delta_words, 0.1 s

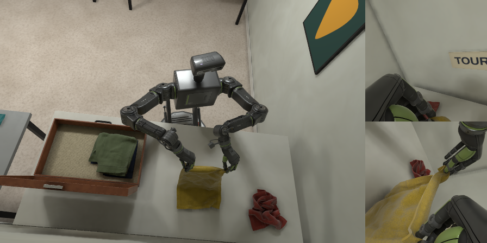R 134 1169 305, -4 88 -47, 100 3 -5, 0, tips 15 40 124, 22 54 127, 5 46 121, -12 47 122, -27 49 110. L 357 1168 291, -4 88 -46, -70 31 65, 0, tips 14 -39 125, 20 -54 126, 1 -50 126, -12 -47 122, -28 -49 109. Base. Camera 1516, 9 90 44, 99 -10 0

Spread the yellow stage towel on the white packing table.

R right 1 down 19 away 18 tipaway 3t505533483i496475488m500500500r500500500l500500500 L right 2 down 18 away 17 tipaway 3t506463481i499523489m504512493r500500500l500500500 B500500500
